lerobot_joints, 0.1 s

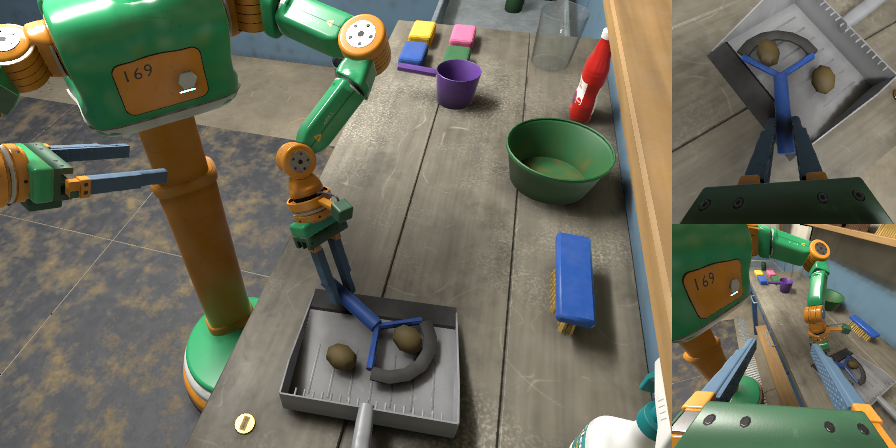R joints 67 55 -47 94 -42 90 -67, 316 -72 300, -29 84 -45, 94 35 5, 80. L joints 87 34 -121 104 42 -58 -68, 454 146 40, 51 4 -86, 29 -95 13, 23. Torso joints 888. Camera 878 -62 691, -62 30 -72, 47 88 -4
{"right_j1.pos": 66.7, "right_j2.pos": 54.9, "right_j3.pos": -47.0, "right_j4.pos": 94.4, "right_j5.pos": -41.8, "right_j6.pos": 89.9, "right_j7.pos": -66.5, "right_grip.pos": 100, "left_j1.pos": 87.2, "left_j2.pos": 34.0, "left_j3.pos": -121.0, "left_j4.pos": 104.0, "left_j5.pos": 41.9, "left_j6.pos": -58.2, "left_j7.pos": -68.2, "left_grip.pos": 28, "t1.pos": 887.8}

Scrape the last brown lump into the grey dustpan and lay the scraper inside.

{"right_j1.pos": 66.7, "right_j2.pos": 55.0, "right_j3.pos": -47.0, "right_j4.pos": 94.5, "right_j5.pos": -41.8, "right_j6.pos": 89.9, "right_j7.pos": -66.5, "right_grip.pos": 100, "left_j1.pos": 85.1, "left_j2.pos": 28.3, "left_j3.pos": -120.3, "left_j4.pos": 97.9, "left_j5.pos": 41.2, "left_j6.pos": -59.0, "left_j7.pos": -67.5, "left_grip.pos": 0, "t1.pos": 887.9}
